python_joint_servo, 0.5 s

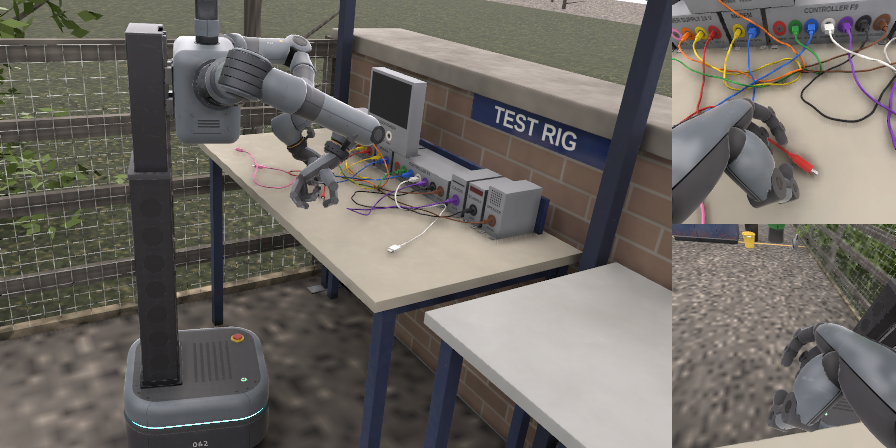R joints 84 110 -104 120 -86 102 45, 280 -436 990, 4 -47 -88, -97 19 -15, 18, tips 17 23 108, 26 71 109, 6 44 75, -13 40 67. L joints 81 46 -99 127 -141 77 -18, 393 17 867, 13 -46 -88, -74 -63 22, 13, tips 18 -26 107, 26 -67 109, 6 -44 75, -13 -40 67. Torso joints 676. Base. Camera -25 -1766 1568, 24 88 -41, 97 -23 7
right.servo_j([1.461, 1.923, -1.820, 2.095, -1.495, 1.783, 0.779])
right.gripper.move(0.018)
right.move_thumb(0.017, 0.023, 0.108)
right.move_index(0.026, 0.071, 0.109)
right.move_middle(0.006, 0.044, 0.075)
right.move_ring(-0.013, 0.040, 0.067)
left.servo_j([1.417, 0.805, -1.730, 2.212, -2.456, 1.340, -0.310])
left.gripper.move(0.013)
left.move_thumb(0.018, -0.026, 0.107)
left.move_index(0.026, -0.067, 0.109)
left.move_middle(0.006, -0.044, 0.075)
left.move_ring(-0.013, -0.040, 0.067)
torso.move(0.676)
base.move(0.000, 0.000, 0.000)

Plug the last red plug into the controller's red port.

right.move_thumb(0.017, 0.022, 0.108)
left.servo_j([1.498, 0.947, -1.824, 2.214, -2.477, 0.986, -0.657])
left.move_thumb(0.018, -0.025, 0.107)
left.move_index(0.025, -0.067, 0.109)
left.move_middle(0.006, -0.043, 0.075)
left.move_ring(-0.013, -0.040, 0.066)
